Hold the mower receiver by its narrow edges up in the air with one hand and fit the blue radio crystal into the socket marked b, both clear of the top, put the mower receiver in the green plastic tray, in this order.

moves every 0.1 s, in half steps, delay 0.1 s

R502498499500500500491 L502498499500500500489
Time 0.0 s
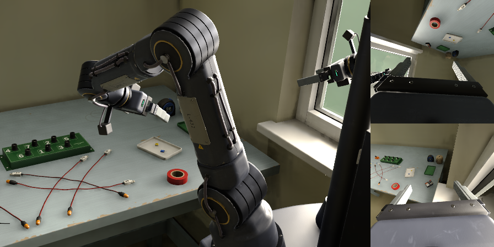C524 R597622610432548555563500578110e650554511 L482630550545561565415508551110e502555461

R498502501499502498500 L502504503500502504500
R492510503501508497483 L504512514499506510477
R485518507500514496500 L505522527498510515500
R480524510497518492477 L507530541498514523466
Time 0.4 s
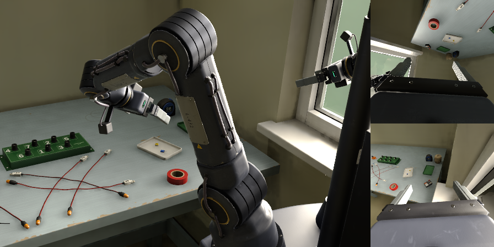C524 R595623611435550558566499575100e650554512 L483632552544564563416504554103e501556462

R475530513497522492500 L509536551497518525500
R471532514497524492491 L509538556495520527484
R473526513497522495500 L509534551497518525500
R479522508497518495500 L508526542497514521500
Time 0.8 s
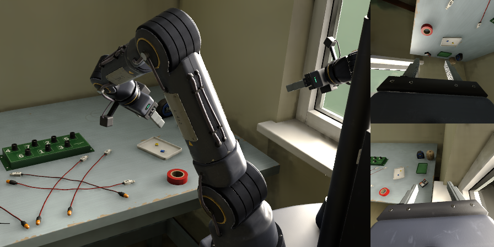C524 R589630614448554566577497563075e650555517 L484640564539574555425491565066e495558470

R483524503494514494500 L506520536496514517500
R480524506498516497491 L507522538496514517488
R470526512498520497500e479502549 L509530549497518521500
R462530515498522497492e465502560 L510536557496522524489
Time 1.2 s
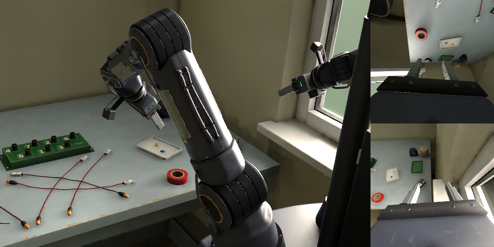C524 R585635616459558570585496553066e649555524 L486646573534580549435483574054e491560479

R457536515496524498500 L511538562494524525500
R459538514493526497500 L509538563492524524489
R459538514493526497500 L511536562493524523500
R456540513494526499500 L511538562493526523489
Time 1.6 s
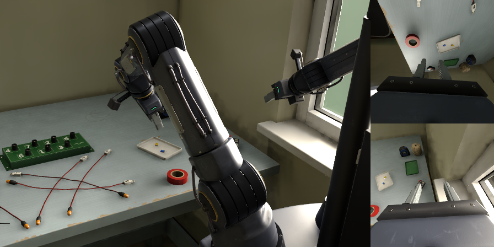C524 R575643620474562574593495537058e640556538 L487654587527588538453477585032e489565495

R455542514493526500500 L510538560491528523500
R455540514491524501500 L509538556490526521500
R455542514491524501500 L510538553491528520500
R456544513491524501500 L509538551491528520500
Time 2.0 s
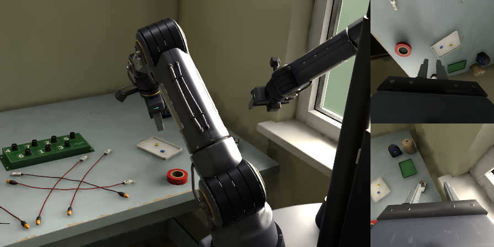C524 R565653623488566574598497519058e625560551 L489663600519594527476478595020e491572513

R458546512489524502500 L507536548488528519500
R461546513488522503500 L508536542488528519500
R464546514488522503500 L506536536489528516500
R467546511487520501500 L504536533488528515500
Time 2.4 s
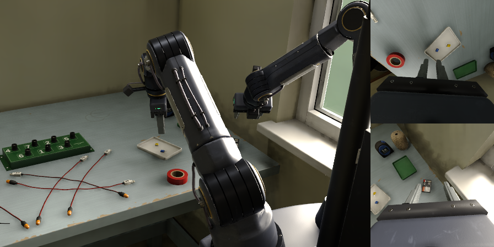C524 R556663627500573569600499501058e611567561 L491672611510598515500485599020e496583528

R471548511485520502500 L503536527486528516500
R479546511483518503500 L504534521487528513500
R488540510486514504500 L503530512488524510500
R493532507492508503500 L503526508491518508500
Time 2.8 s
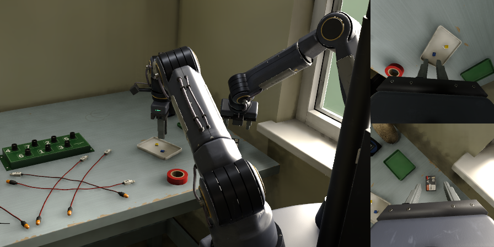C524 R550674629508580559599499486058e601576569 L491680617503600503522496598020e500595540

R496526505497504502500 L502524503
R499516503 L500520500
R501508502 L500512500
hold
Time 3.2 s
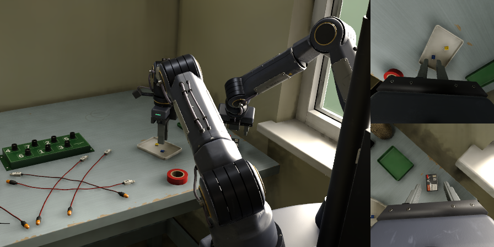C524 R550679631509582557599500483058e599580572 L491685618500600500527500596020e502601544

hold
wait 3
R501496497 L501496497
hold
hold
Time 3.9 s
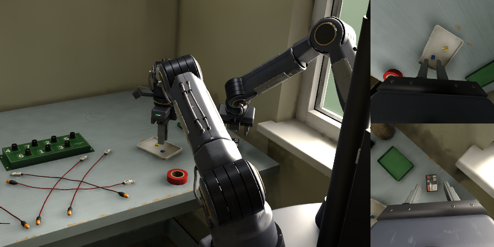C524 R550679631509582557599500484058e599580572 L491685618500600500527500596020e502601544

R501500497500500500492 L501502497
R501512502 L499516498500498500500
R502526506 L498532501500494500500
R501540513 L498538504500494500500
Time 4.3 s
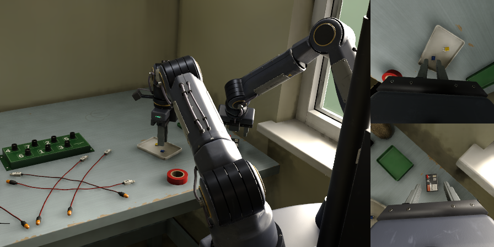C524 R550681631509582557599500484052e598581572 L491687618500600500526500597020e502602544

R501548513 L498534504
R503544512 L499524498
R501534509500498500500 L501512497
R502520506
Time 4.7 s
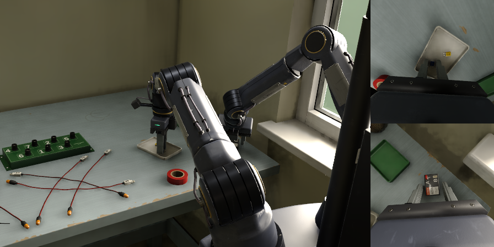C524 R550690634509582557599500484050e595586576 L490694619500600500524500597020e502607546

R502512503
hold
hold
R501498497
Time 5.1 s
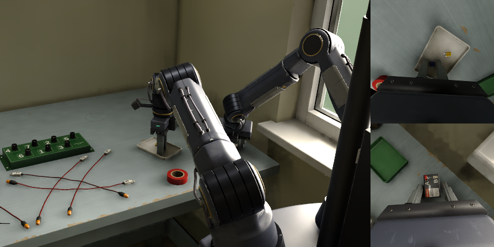C524 R550693635509582557599500484050e594589577 L490694619500600500524500597020e502607546

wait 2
L499502498
L499504498
L501504497
L501498497
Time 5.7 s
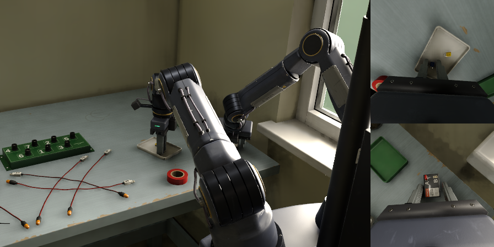C524 R550693635509582557599500484050e594589577 L490694619500600500524500597020e502607546

hold
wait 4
R500500500500500500497 L500498500501500502497
R500502500500500500496 L500496500
L500498500
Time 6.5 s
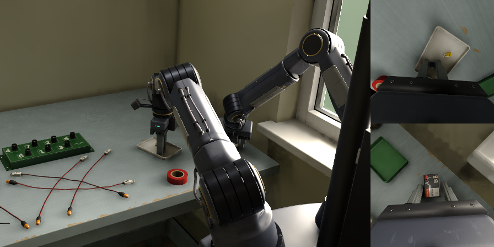C524 R550693635509582557599500484050e594589577 L490694619500600500524500597020e502607546

hold
L501500497500500500497
R501498497500500500497
L501498497500498500497
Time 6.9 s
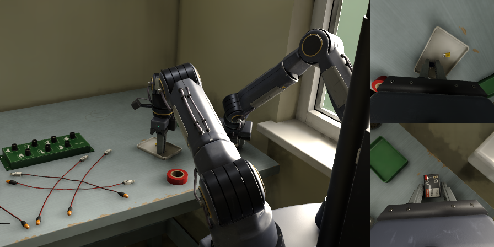C524 R550693635509582556599500484046e594589577 L490694619500600500524500597014e502607546

R502498499500500500497
L501498497500500500497
R500498500500502500497
hold
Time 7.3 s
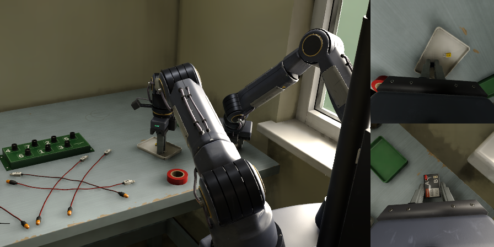C524 R550693635509582556599500484040e594589577 L490694619500600500523500597011e502607546

R501498497
hold
R501496497502500499490 L502496499500500500495
R501486497502500499490 L501482497500500500495
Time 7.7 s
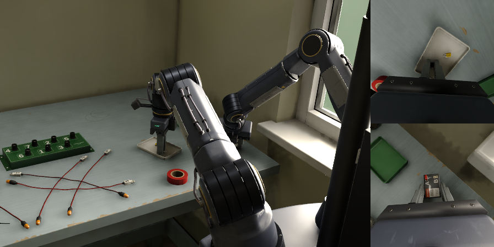C524 R550693635510582556599500484039e594589577 L490694619500600500523500597010e502607546

R499476498500498500490 L501468497502502499495
R499470498497490499500 L501464497504512495500
R498470497493482497500 L503468498506522491500
R494472494491478496500 L502468496509528487500
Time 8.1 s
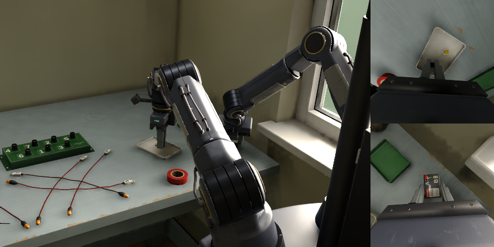C524 R549689635508582556599499487039e596587576 L490689619501600502527498596010e502604545

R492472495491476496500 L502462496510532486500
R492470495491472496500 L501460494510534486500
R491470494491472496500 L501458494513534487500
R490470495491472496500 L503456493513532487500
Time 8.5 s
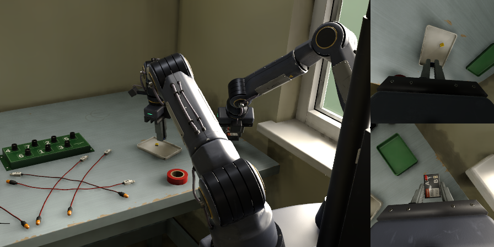C524 R548683634501586551600496506039e602584576 L490682618512599507548488587010e496599540

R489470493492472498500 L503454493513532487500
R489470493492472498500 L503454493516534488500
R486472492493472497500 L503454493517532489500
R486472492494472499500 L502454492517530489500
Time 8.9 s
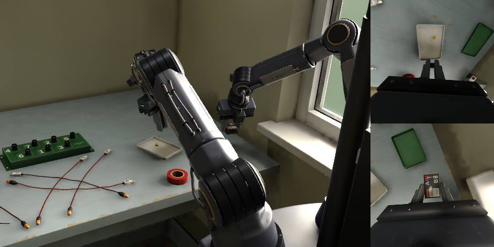C524 R545677633493589545596494527039e609582577 L491672618524596514567474570010e490595534

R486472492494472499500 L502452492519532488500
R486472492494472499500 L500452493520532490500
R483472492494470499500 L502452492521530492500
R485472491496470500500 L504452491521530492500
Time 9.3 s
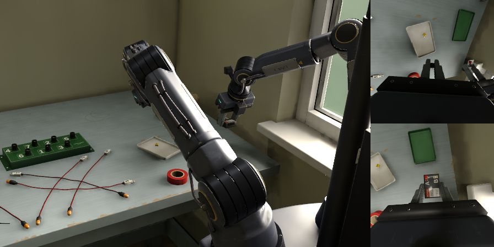C524 R542671632485591538588495547039e614583578 L491662616535592520578460547010e484593528

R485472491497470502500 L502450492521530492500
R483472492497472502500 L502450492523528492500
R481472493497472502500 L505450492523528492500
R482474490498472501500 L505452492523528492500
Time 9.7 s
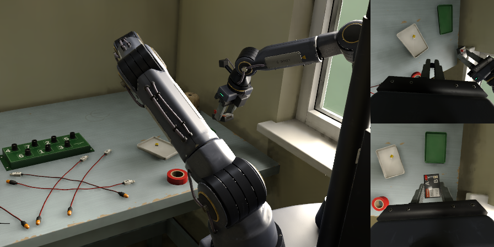C524 R538665630477592531575497566039e618584579 L491651615545585526584449521010e480590523

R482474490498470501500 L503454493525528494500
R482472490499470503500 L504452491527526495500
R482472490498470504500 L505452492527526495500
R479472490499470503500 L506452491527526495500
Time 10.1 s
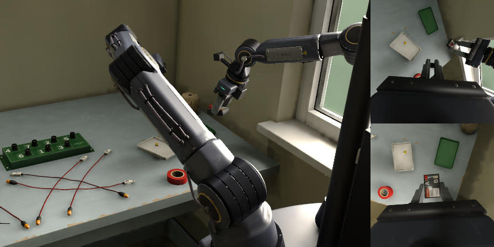C524 R534660629470592524559498581039e620586581 L492641614555578531583444494010e476590518

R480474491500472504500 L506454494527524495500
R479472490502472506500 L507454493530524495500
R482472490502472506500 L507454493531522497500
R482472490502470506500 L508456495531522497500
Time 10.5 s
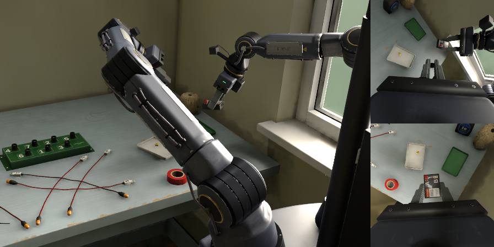C524 R529654627462591516539500592039e621588583 L493631613564568536577446466010e473590515

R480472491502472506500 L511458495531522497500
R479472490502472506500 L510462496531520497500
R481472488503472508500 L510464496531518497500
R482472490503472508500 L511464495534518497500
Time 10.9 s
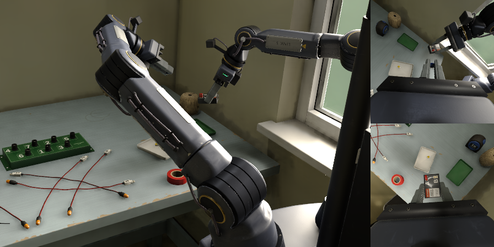C524 R525648625456589508519500598039e621592585 L495622612571558540569456443010e470591511

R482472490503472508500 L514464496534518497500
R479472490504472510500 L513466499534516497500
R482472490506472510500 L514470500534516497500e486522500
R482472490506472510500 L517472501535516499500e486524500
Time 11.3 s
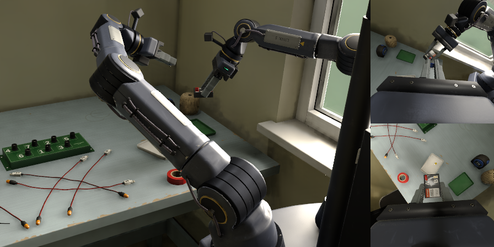C524 R520642623449586500497498600039e620595586 L497615612577546544560472425010e468592509

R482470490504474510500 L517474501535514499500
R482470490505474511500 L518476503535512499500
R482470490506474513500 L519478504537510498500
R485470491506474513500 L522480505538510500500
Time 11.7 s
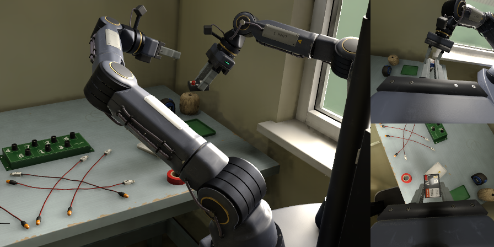C524 R516636621444582492477493597039e617598588 L500609612582534546551493414010e465596508

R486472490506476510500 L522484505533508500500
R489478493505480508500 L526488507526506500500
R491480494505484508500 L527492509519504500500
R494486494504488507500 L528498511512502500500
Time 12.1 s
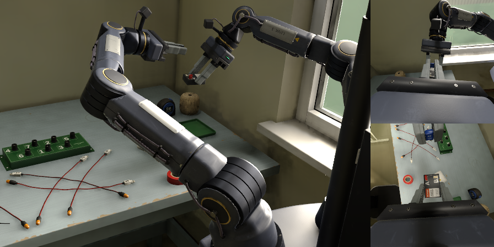C524 R513630619439578485461487591039e614600589 L505606614585523548545515412010e463600508

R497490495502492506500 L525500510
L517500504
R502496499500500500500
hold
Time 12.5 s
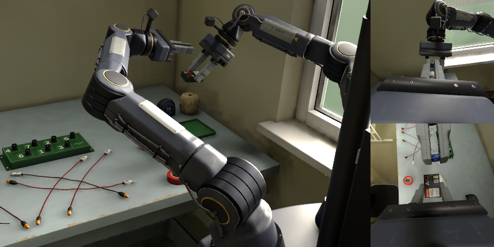C524 R511629619437576482455484588039e614601589 L509606617585520548544520413010e463602510

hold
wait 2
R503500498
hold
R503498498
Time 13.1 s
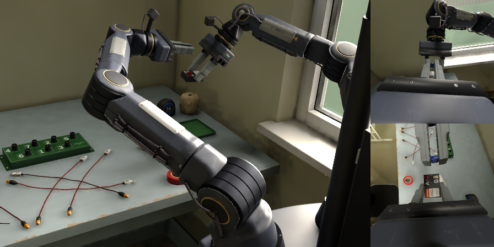C524 R511628619437576482456484588039e613601589 L509606617585520548545520413010e463601510

hold
hold
hold
L501510502501502497500
L499522503502502492500
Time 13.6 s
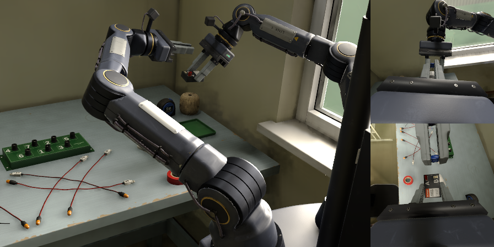C524 R512628619437576482456484588039e614601589 L509606617585520548544520413010e463601510

L500534504501504487500
L499540506502504485500
L499540506503502486500
L499530503502502492500
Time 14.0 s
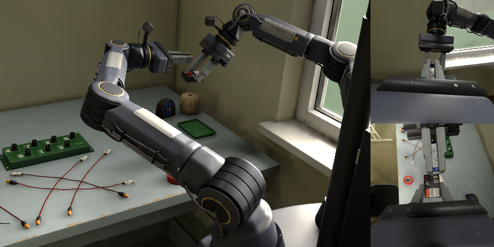C524 R512628619437576482456484588039e614601589 L509614618588511546544516412010e461609512

L500518500
L502510499
hold
hold
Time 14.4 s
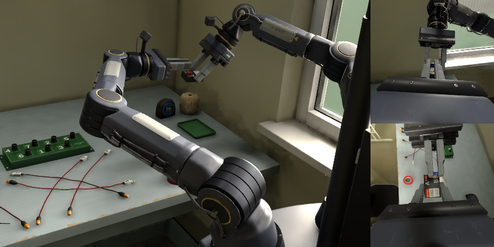C524 R512628619437576482456484588039e614601589 L509618619589509545543516411010e460614513

L502498499
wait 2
L502502499
L502508499
L501508497
